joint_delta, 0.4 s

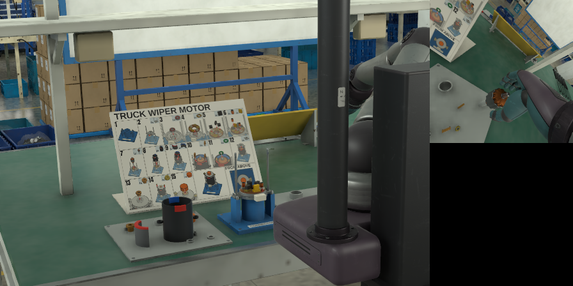R joints 56 63 49 63 -33 35 -19, 678 -309 150, 1 0 -100, 100 1 1, 68, tips 15 6 125, 21 88 126, 4 88 125, -13 89 121, -28 90 109. Torso joints 695. Base. Camera -1074 771 662, 90 -36 -24, -38 -93 -3

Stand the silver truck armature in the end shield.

R498508495502498489499501t500500500i501500500m500500500r500500500 B500500500
